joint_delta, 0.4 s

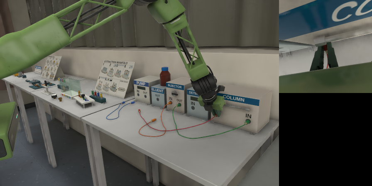R joints 6 61 92 -67 -15 46, 1061 -51 48, 54 18 -82, 30 -95 -1, 12. Torso joints 816. Base. Camera 306 -784 489, 40 87 -28, 90 -43 -8

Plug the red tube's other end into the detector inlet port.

R501497504504500495511 B500500500
